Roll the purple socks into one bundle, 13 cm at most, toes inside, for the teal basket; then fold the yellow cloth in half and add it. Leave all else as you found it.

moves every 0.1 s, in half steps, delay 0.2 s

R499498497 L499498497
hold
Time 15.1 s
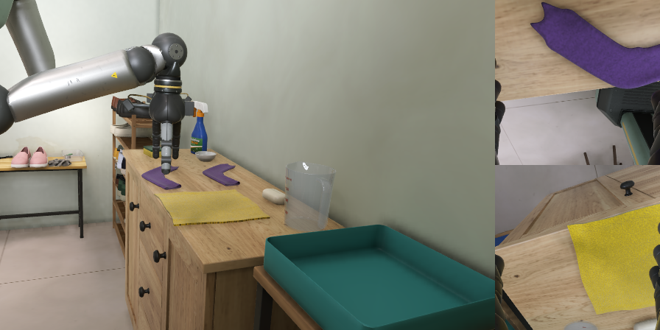C513 R456551472500600500481500598126t500425645i523574647m500574647r477574647e386523424 L429554596500600500519500402126t500576645i523426647m500426647r477426647e359523545

hold
hold
Re504506500 Le503506503
R498500499
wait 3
R505498498507500477500t500502500i500498500m500498500r500498500 L519496490517516485500t500497500i500503500m500503500r500503500
R513498499514500454500t500506500i500494500m500494500r500494500 L540494481533532470500t500494500i500506500m500506500r500506500
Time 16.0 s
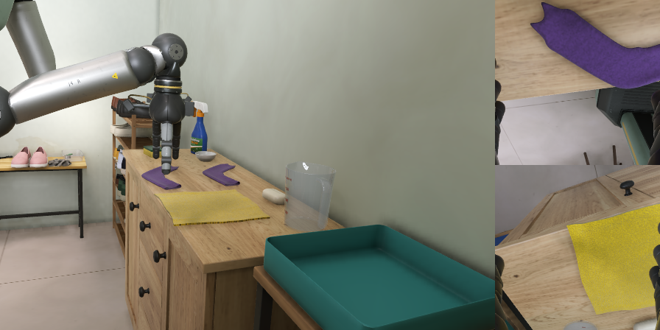C513 R456551472500600500481500598126t500425645i523574647m500574647r477574647e386524424 L429554596500600500519500402126t500576645i523426647m500426647r477426647e359523545

R512498496514500448500t500509500i500491500m500491500r500491500 L545494473540540468500t500491500i500509500m500509500r500509500
R514496497511498449500t500511500i500490500m500490500r500490500 L545494473542546469500t500489500i500510500m500510500r500510500
R514498501513498451500t500510499i500490499m500490499r500490499 L545494473542548474500t500490500i500511500m500511500r500511500
R516498504514498452500t500508500i500489500m500489500r500489500 L543496472544550476500t500492500i500511500m500511500r500511500
R513498501513498460500t500506500i500489500m500489500r500489500 L537496471540548479500t500494500i500511500m500511500r500511500
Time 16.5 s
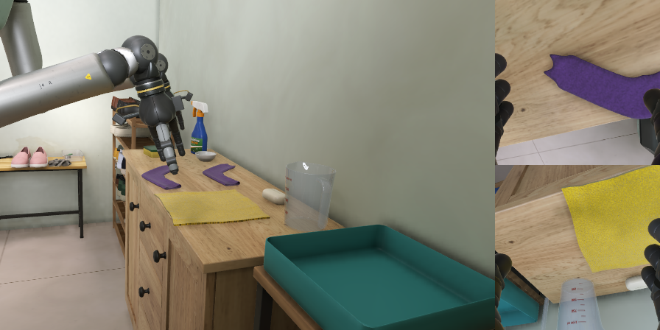C513 R460550473539591510479498598110t500435646i523563647m500563647r477563647e386525397 L441553591528592526490530405110t500565645i523437647m500437647r477437647e345527539

R509498499514496469500t500506500i500489500m500489500r500489500 L531496469536546484500t500494500i500511500m500511500r500511500
R509498499515496474500t500506500i500489500m500489500r500489500e583426429 L531494469535546488500t500494500i500511500m500511500r500511500
R511498498517494479500t500507499i500489500m500489500r500489500e554444455 L533494466537550493500t500493499i500511500m500511500r500511500
R511496498518492486500t500508499i500488500m500488500r500488500e514472465 L534494462537558497500t500492499i500512500m500512500r500512500
R511494500520490497500t500509500i500488500m500488500r500488500e464506471 L534494457533564504500t500491500i500512500m500512500r500512500
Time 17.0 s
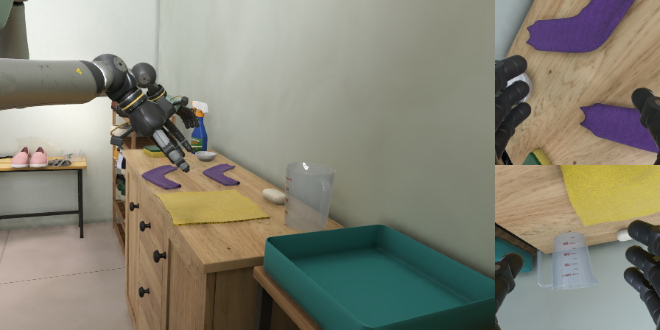C513 R464549474565572523475492597085t500444646i523547647m500547647r477547647e410506372 L452552584555575538460563434085t500556646i523453647m500453647r477453647e330522554

R510492502520488508500t500510500i500495500m500495500r500495500 L533490455527566508500t500490500i500505500m500505500r500505500e508492518
R511492500520488514500t500510500i500495500m500495500r500495500 L529488460522562509500t500490500i500505500m500505500r500505500e520496514
R511494498519486518500t500510500 L527492463518562509500t500490500e532498512
R511494498518484524500t500510500 L529492460517566511500t500490500e550494522
R511494500517484528500t500502500i500497500m500497500r500497500 L530490456518572514500t500497499i500503499m500503499r500503499e567484537
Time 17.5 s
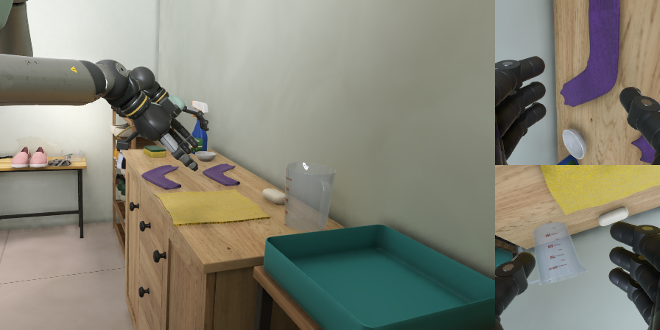C513 R467547475560568542468473591061t500456645i523535647m500535647r477535647e399509368 L461550572569569521432572486061t500544645i523465647m500465647r477465647e333520561

R511494500510486530500t500511498i500493499m500493499r500493499 L528490455518576514500t500489498i500507499m500507499r500507499
R511490500504488529500t500502500i500500499m500500499r500500499 L526488454520576514500t500498500i500500499m500501500r500501500
R508488501497490529500t500505500i500499500m500499500r500499500 L524488456524576516500t500497500i500501500m500501500r500501500
R507488505491490529500t500500501i500503500m500503500r500503500 L525486454526576517500i500497501m500497501r500497501e610446547
R507490505485492526500e583458545 L523486451527574519500e616422556
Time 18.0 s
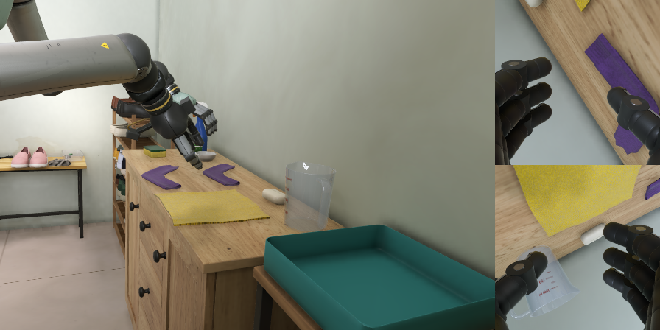C513 R470547475537575555466456583046t500466645i523530646m500530646r477530646e405508372 L469548561565575492433562540046t500534644i523470646m500470646r477470646e348515570

R507490505480494524500t500499500e590442544 L523484453531572521500m500498500r500498500e623402554
R506490502474496522500e590432550 L521486457531570521500e624396535
R503488503471496519500e591418548 L519488458528570522500e625398510
R503488503470496516500e592396545 L517486457528566522500e622402485
R504492501471498514500e581388547 L512488458526562521500e613404469
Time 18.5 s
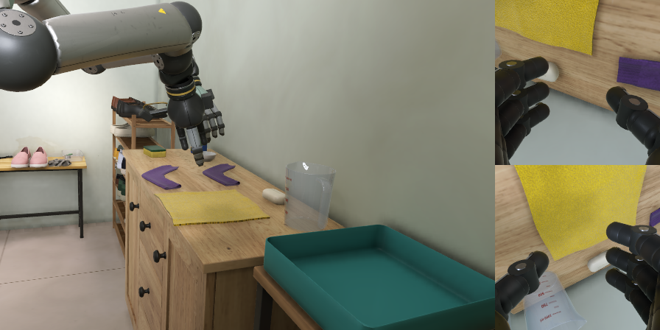C513 R471545476515589544471461588049t500465645i523533646m500533646r477533646e426497383 L475546547539589477470535589049t500535645i523467647m500468647r477468647e377494583

R504490500472500512500e567390554 L512488458527560519500e607398458
R502490501472500511500e553402563 L511488461525556518500e597400443
R500492500474498507500e537418564 L508490464521552517500e584416432
R500494500479498505500e524436559 L506492468516548515500e569434428
R500494500486500503500e515456544 L505492472511544511500e551446436
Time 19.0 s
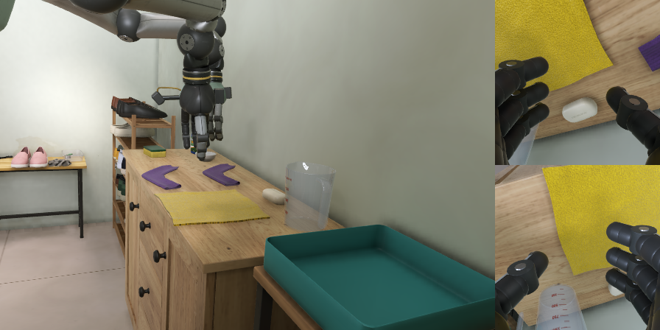C513 R472543477501599516473485595050t500465645i523533646m500533646r477533646e447465400 L479543536507599488528509596049t500534645i523467647m500467647r477467647e410463572

R498494499490500503500 L504492474509538506500e537456448
L501494481506524502500e522472466
hold
R497498501
hold
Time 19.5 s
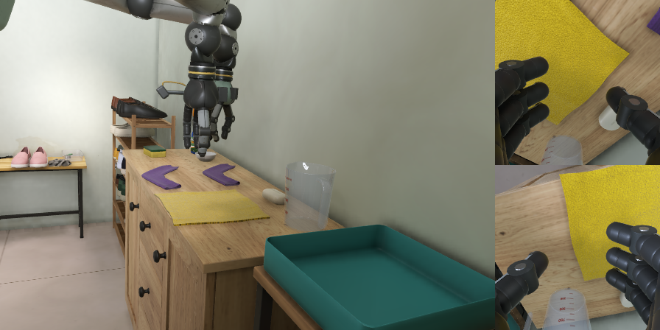C513 R472542477499600505473494596050t500465645i523533646m500533646r477533646e449459406 L481542530498600496556504583049t500534645i523467647m500467647r477467647e418454563

hold
hold
R496498499e502492505
R494496498 L494498498
hold
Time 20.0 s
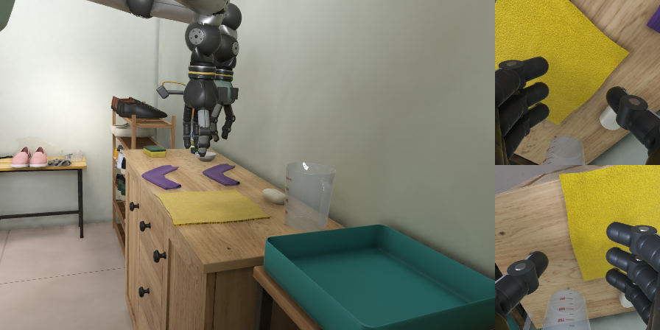C513 R472542477499600505473494596050t500465645i523533646m500533646r477533646e449459406 L481542530498600496556504583049t500534645i523467647m500467647r477467647e418453562

L494498498
hold
hold
hold
L498496499
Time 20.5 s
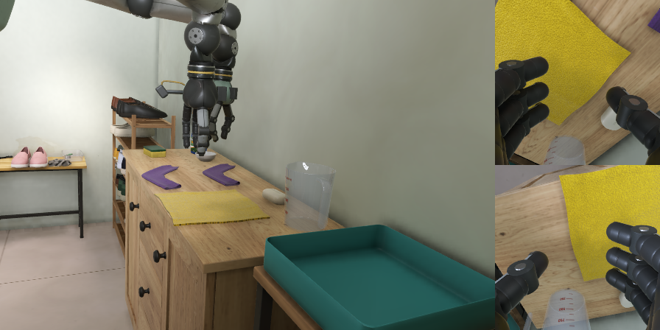C513 R472542477499600505473494596050t500465645i523533646m500533646r477533646e449458406 L480542530498600496556504583049t500534645i523467647m500467647r477467647e418453563

Re502500505 Le505504493
hold
Re503500503 Le504510495
R498496499e503500503 Le503512497
Re505502504 Le503510497
Re503500503 Le503504497
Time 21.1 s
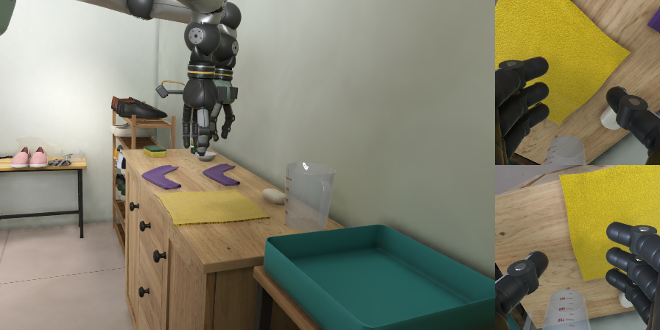C513 R472542477499600505473494596050t500465645i523533646m500533646r477533646e450457406 L480542530498600496556504583049t500534645i523467647m500467647r477467647e418454563

R496496499e503502503 L496496500e505502498
Re503502503 Le505504498
Re503504503 Le506508496
Re503502503 L498496499e505502493
Re501500503 Le505502493
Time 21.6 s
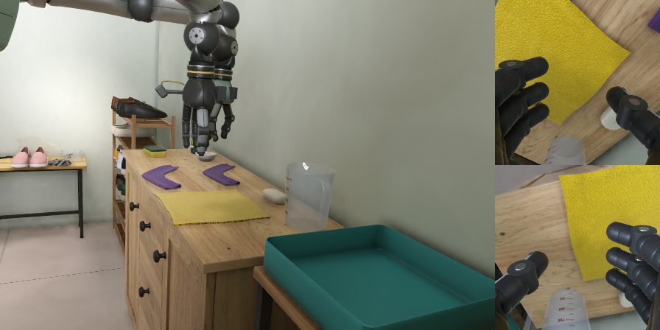C513 R472542477499600505472494596050t500465645i523533646m500533646r477533646e451458405 L480542530498600496556504583049t500534645i523467647m500467647r477467647e418456565

Re500500504 Le503502493
Re499500504 Le503502493
Re499504504 Le504506491
Re499508504 Le502508490
Re498506506 Le502508490
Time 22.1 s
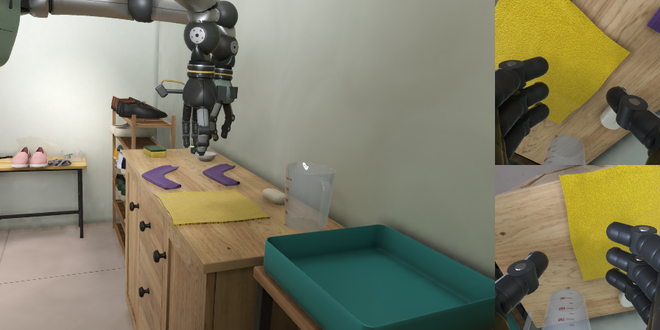C513 R472542477499600505473495596050t500465645i523533646m500533646r477533646e451458405 L480542530497600496556504583049t500534645i523467647m500467647r477467647e418457565

Re496506505 Le502508490
Re496506505 Le500508489
Re496508505 L498498499e501510487
Re496508505 Le501510487
Re495506507 Le501508487
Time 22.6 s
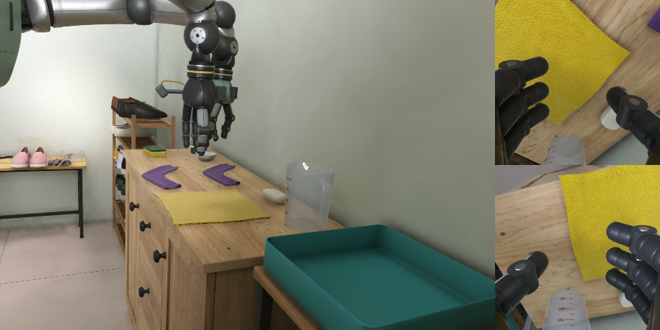C513 R472542477499600505473495596050t500465645i523533646m500533646r477533646e450460405 L480542530498600496556504583049t500534645i523467647m500467647r477467647e417459564

R496500499e493508506 Le499510487
Re493512506 L496500499e499512487
Re495510507 Le501512487
Re496506505 Le502508490
hold
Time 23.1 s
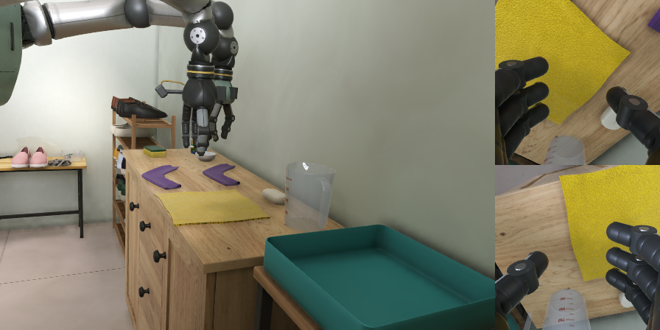C513 R472542477499600505473495596050t500465645i523533646m500533646r477533646e448461405 L480542530498600496556504583049t500534645i523467647m500467647r477467647e416460563

Re498504506 Le504506491
hold
hold
hold
hold
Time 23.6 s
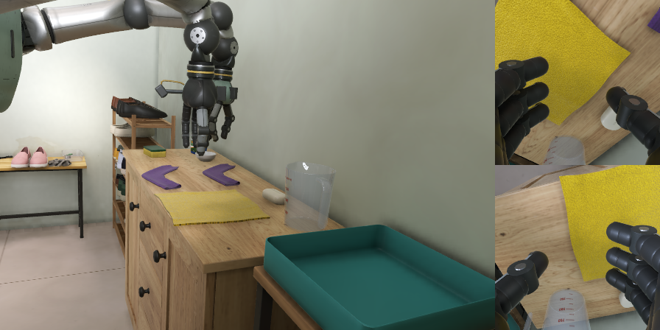C513 R472542477499600505473495596050t500465645i523533646m500533646r477533646e447462405 L480542530497600497556504583049t500534645i523467647m500467647r477467647e415461562

hold
B503505503
B508516509
B513528515
L499504513 B518538520
B522547525
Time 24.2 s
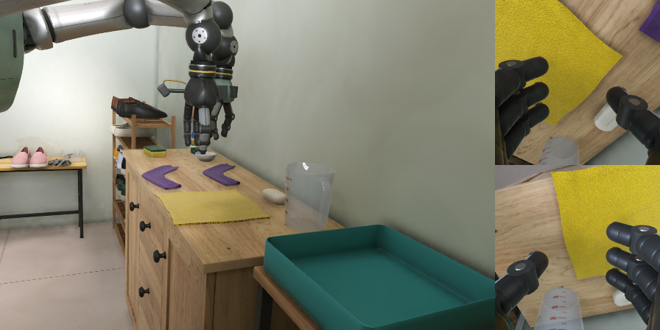C513 R473542485499600506470494595050t500465645i523533646m500533646r477533646e450462415 L480541539498600497554504584049t500534645i523467647m500467647r477467647e415461571

B525554529
B525555531
B526557532
B525554529
B523550527
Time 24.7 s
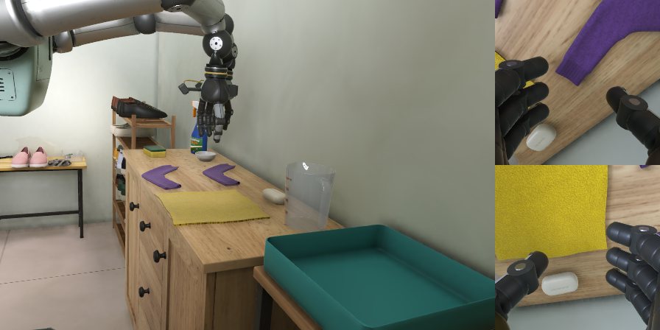C513 R476542532498600505460495591050t500465645i523533646m500533646r477533646e462462458 L478542586498600496545504589049t500534645i523467647m500467647r477467647e409461609

B519542523
B515532518
B510520512
B505509506
hold
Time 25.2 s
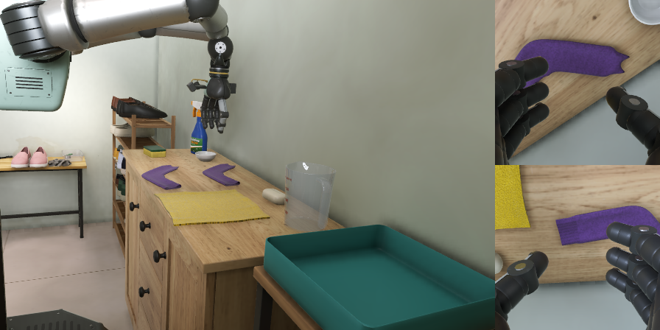C513 R475542565498600504453495588050t500465645i523533646m500533646r477533646e466462487 L472542619498600495538505593049t500534645i523467647m500467647r477467647e403461634

R498500493
hold
hold
hold
hold
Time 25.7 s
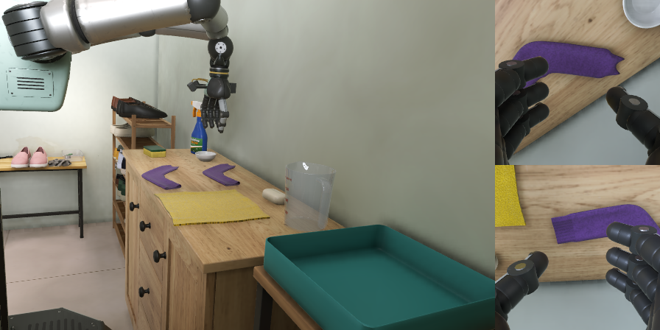C513 R475542566498600505453495588050t500465645i523533646m500533646r477533646e467462491 L472542619498600496537504593049t500534645i523467647m500467647r477467647e402461637

hold
hold
R504516500e500500506 L504516500e511504487
R510538502e498500510 L510538502e515508484
R516556504e498502516 L517556505500502500500e521514478
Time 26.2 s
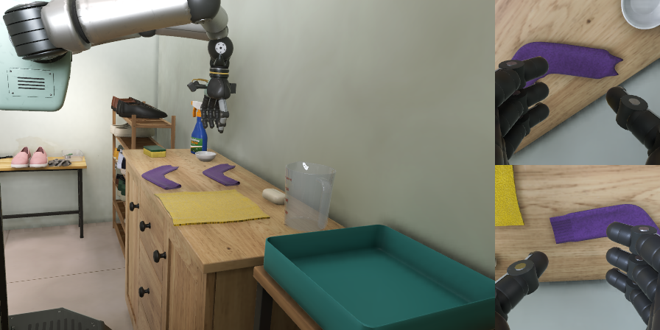C513 R475543566498600505453495588050t500465645i523533646m500533646r477533646e467462491 L472542620498600496537504593049t500534645i523467647m500467647r477467647e402461637

R522568504500502500500e498508521 L522568504e527526476
R524574505e502524522 L524574505e529540475
R522574504e505538519 L524576505501502498500
R522576504 L522576504
R522574504501502498500 L523574502
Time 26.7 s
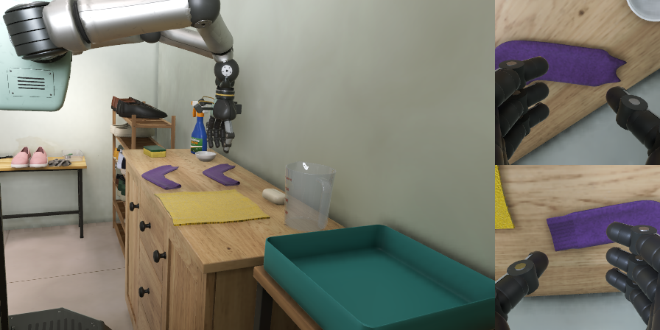C513 R481562568497600504454495588050t500465645i523533646m500533646r477533646e467466496 L479562621498600496538505592049t500534645i523467647m500467647r477467647e409469631

R518570503 L520570504500502500500
R516562502 L516564504
R510550502 L510550502
R504540500 L503540499
R500528500 L498528499
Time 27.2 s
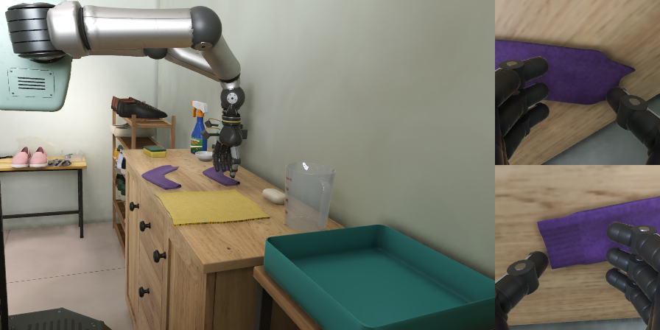C513 R487581569497600504454495589050t500465645i523533646m500533646r477533646e468478500 L485581623497600496540505592049t500534645i523467647m500467647r477467647e415483624

R498520499 L497520501
R498514499 L496520499t500501501
R500510500 L494520498t500502501
R500510500 L494520498t500503502
hold
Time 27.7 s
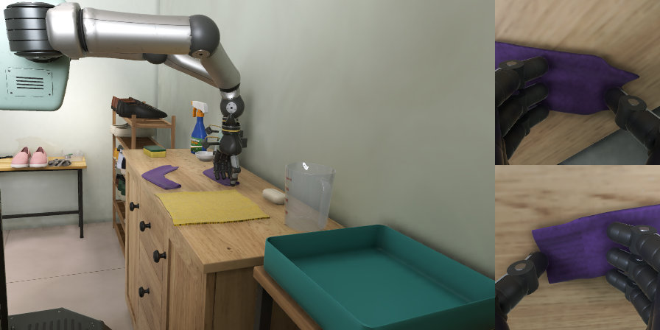C513 R487585569498600505454495589050t500465645i523533646m500533646r477533646e468481502 L485584623499600497539503592048t500533644i523467647m500467647r477467647e416485622

Lt500504502
Li500500499
Lt500505502
L495516496
R499510502t500501500i500499500m500499500r500499500 L495512496t500501501i500501500m500502500r500502500
R497510503t500502500 L494512493t500499500m500501500r500501500
R497510503t500509499i500496500m500496500r500496500 L492512493t500492499i500504500m500504500r500504500
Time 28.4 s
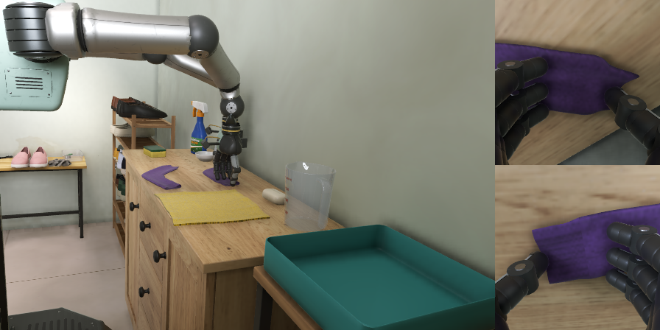C513 R487585569498600504455496589050t500465644i523533646m500533646r477533646e467481503 L485584623499600498539503592048t500533644i523467646m500467646r477467647e416485622

R496510505t500515497i500493499m500493499r500493499 L493510491t500485497i500507499m500507499r500507499
R495510507t500517497i500492499m500492499r500492499 L491510490t500483497i500508499m500508499r500508499
R493510506t500516497i500492499m500492499r500492499 L491510490t500485497i500508499m500508499r500508499
R494508504t500512497i500492499m500492499r500493499 L492508493497500501500t500489498i500507499m500508499r500508499
R495506502t500509498i500492499m500493499r500493499 L491506494t500492498i500507499m500508499r500508499
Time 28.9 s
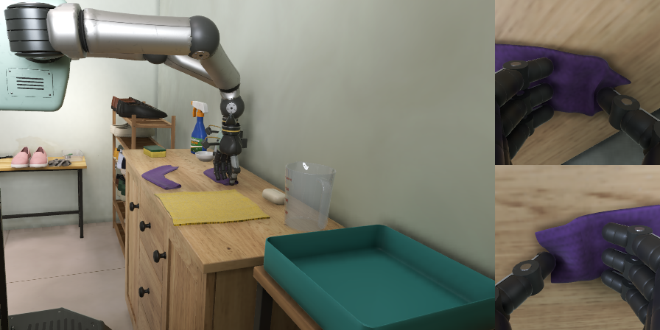C513 R486586570498600504454495589032t500477642i523527645m500526645r477526646e467481503 L485584621499600496540504592029t500521642i523474645m500474645r477474646e415485623

R495506502t500507499i500493500m500493500r500493499 L491506494t500493498i500507499m500507499r500507499
R495506502t500506499i500494500m500494500r500494499 L493506495t500494499i500506500m500506500r500506500
R496506500i500494500m500494500r500495499 L493504497i500505500m500505500r500505500
R496506500t500504500i500495500m500495500r500495500 L493504495t500496500i500505500m500505500r500504500
R496506500t500504500i500495500m500495500r500496500 L493506495t500496500i500505500m500505500r500504500
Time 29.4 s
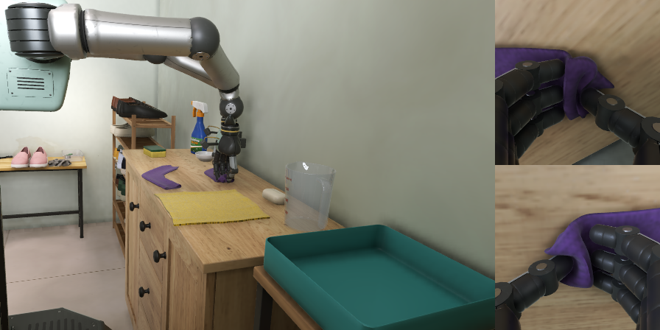C513 R485586572497600505454494589011t500489640i523517644m500517644r477517644e467482504 L484584619498600495540505592009t500510640i523482644m500483644r477484644e415485624

R496506500t500504500i500496500m500496500r500496500 L493506495t500496500i500504500m500504500r500504500
R496506500t500504499i500496500m500496500r500496500 L493504497t500496499i500504500m500504500r500504500
R495506502t500504499i500496500m500496500r500496500 L493504495t500495499i500504500m500504500
R495506502t500504499m500496500r500496500 L493506495m500504500r500503500
R495506502t500505499i500497501 L493506495i500503500m500504500r500503500
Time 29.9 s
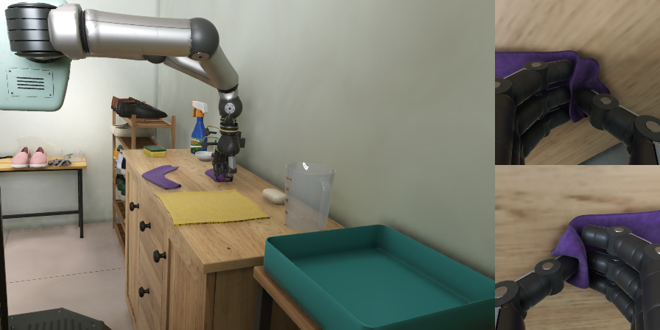C513 R485586573498600505454494589002t500492640i523512644m500512644r477512644e467482505 L483584618498600495540505592002t500507640i523488644m500487644r477489644e415484625

R495506502t500506498i500497500m500496499r500497499 L492506493t500494498i500503500m500505500
R495506502 Lt500493498r500502500
R495506502t500507497i500498500m500495499r500498499 L493506495i500502500m500506499r500502500
R496504500r500498500 L493504495t500492497i500502500
R496498499 L495500496i500502500r500502500
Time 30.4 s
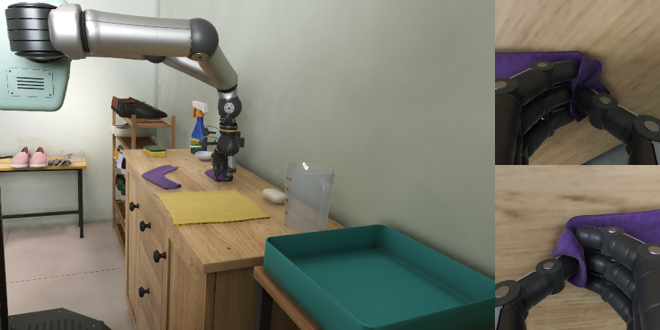C513 R484586574498600505454494589001t500492641i523508643m500511644r477508644e466482506 L483584617499600496540505592001t500507641i523492644m500488645r477492644e414484625

R496486499 L495488496i500502499m500507498r500502499
R496472499i500499500m500494499e497478503 L495472496t500492496i500502499m500508498
R496460499t500506498i500498500m500493498r500498500 L496460499r500502499
R496458499t500506498m500492498 L494458498
R496468499 L496466499t500493497i500501500m500509497
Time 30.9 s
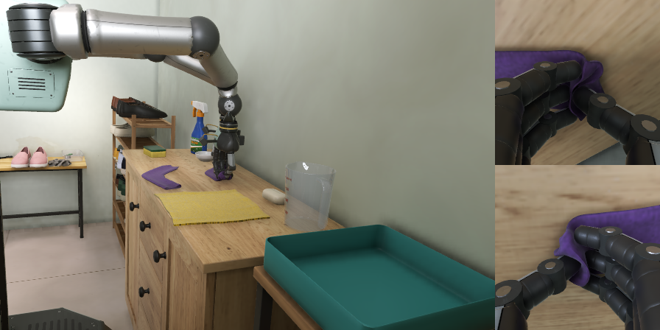C513 R484583574497600505454495589001t500494641i523507644m500512645r477506644e466479506 L483582617498600496540505592000t500505641i523494644m500487646r477495644e414482626

R498482499t500507498i500498500m500491498r500498500 L498482499r500501500
Rt500507497r500498499 L498492499t500493497i500501500
R499496497i500498500m500490497 Lt500492497i500501500m500510497
Rt500508496r500498499 Lr500501500
Ri500498500 Lt500492496i500501500
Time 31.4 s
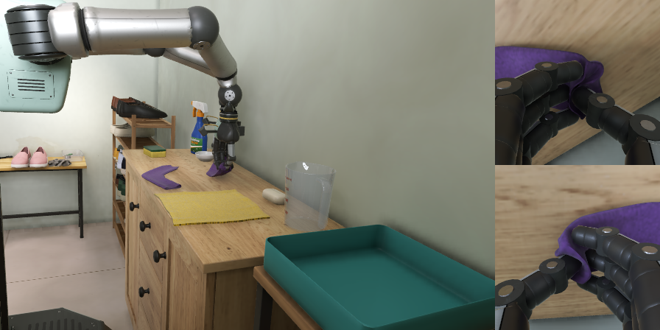C513 R484577575498600505454495589000t500495642i523504644m500513647r477504644e466475505 L482575617498600496540505592000t500504641i523495644m500487647r477496643e413478627

Rm500489496 Li500502500m500511496r500502500
Lt500492496m500512496
Rr500499500 L497498501
hold
Lt500491496i500501500r500501500
Rr500499500
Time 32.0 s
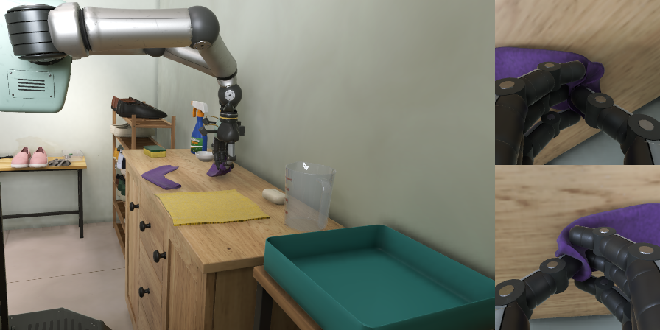C513 R484576574498600505454495589000t500495642i523503644m500513647r477503643e466475505 L482575617498600496540505592000t500504642i523497644m500486647r477497644e413478627

Rt500509496
Li500501500m500513496r500501500
R491490496t500507497m500490497 L489492496t500493496m500512496
R476478491t500505498i500501500r500501501 L471478491t500494497i500499500r500499500
R457462483500498500500t500504498m500491497 L453460484500498500500t500495498i500499501m500511497r500499501
R442450479500496500500t500504499i500501501r500502501 L438448478500496500500t500496498i500498501m500510497
R430444475500496500500t500503499i500501501 L427444473500496500500r500499501e457450543
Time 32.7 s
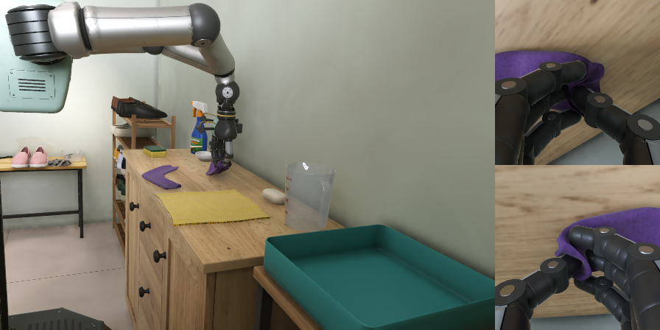C513 R479572573498600505454495589000t500495642i523503644m500513647r477503644e467472501 L477570615498600496539505592000t500504643i523497644m500486648r477497644e409475633

R425448473500496500500m500492498 L418448472500496500500t500496498e454448540
R421458471499496502500 L415456471499494502500e454466540
R419470471499494502500e498476478 L414468468499494502500t500496499e456470535
R417480470499494502500m500492497e491462484 L410478467499496502500e457466528
R415486469499496502500t500503499e492468488 L405486467499496502500e461480528
